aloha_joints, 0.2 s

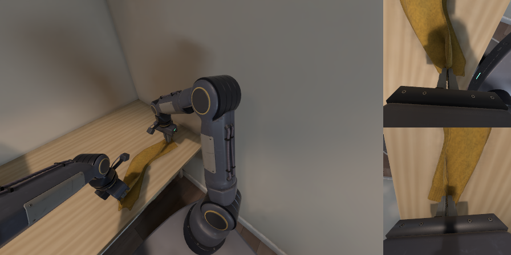R joints -19 25 -24 98 -12 59 73, 464 -244 174, 0 0 -100, 93 36 0, 3. L joints -49 24 -18 115 -12 54 151, 345 49 175, 0 0 -100, -93 -36 0, 3. Torso joints 353. Base. Head -40 45. Camera 34 -53 723, 54 -45 -71, -64 -77 0
[-0.852, 0.420, -0.311, 2.003, -0.215, 0.935, 2.639, 0.03, -0.332, 0.444, -0.411, 1.703, -0.206, 1.021, 1.266, 0.03, 0.353, 0.000, 0.000, 0.000, -0.699, 0.787]

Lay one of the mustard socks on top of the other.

[-0.861, 0.428, -0.309, 2.028, -0.213, 0.906, 2.656, 0.00, -0.326, 0.440, -0.415, 1.735, -0.211, 0.992, 1.263, 0.00, 0.353, 0.000, 0.000, 0.000, -0.698, 0.787]
